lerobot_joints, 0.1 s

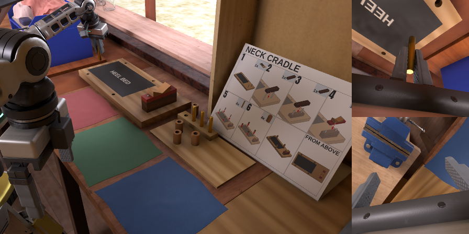R joints 140 46 -100 117 -48 98 -109, 302 -159 1155, 0 0 -100, 0 100 0, 110. L joints 106 123 -80 85 -110 99 -150, 108 729 1012, 7 26 -96, -96 27 1, 11. Torso joints 392. Base. Camera 520 -501 1517, -6 83 -56, 100 8 1
{"right_j1.pos": 139.7, "right_j2.pos": 45.8, "right_j3.pos": -100.4, "right_j4.pos": 117.1, "right_j5.pos": -47.8, "right_j6.pos": 97.7, "right_j7.pos": -109.1, "right_grip.pos": 100, "left_j1.pos": 105.9, "left_j2.pos": 123.5, "left_j3.pos": -80.1, "left_j4.pos": 84.6, "left_j5.pos": -110.1, "left_j6.pos": 99.0, "left_j7.pos": -150.1, "left_grip.pos": 10, "t1.pos": 392.2, "forward.pos": 0.0, "left.pos": 0.0, "turn_left.pos": 0.0}

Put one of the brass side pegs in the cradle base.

{"right_j1.pos": 139.7, "right_j2.pos": 45.9, "right_j3.pos": -100.4, "right_j4.pos": 117.1, "right_j5.pos": -47.8, "right_j6.pos": 97.7, "right_j7.pos": -109.1, "right_grip.pos": 100, "left_j1.pos": 101.8, "left_j2.pos": 128.4, "left_j3.pos": -79.1, "left_j4.pos": 89.7, "left_j5.pos": -106.3, "left_j6.pos": 97.0, "left_j7.pos": -149.7, "left_grip.pos": 0, "t1.pos": 392.3, "forward.pos": 0.0, "left.pos": 0.0, "turn_left.pos": 0.0}
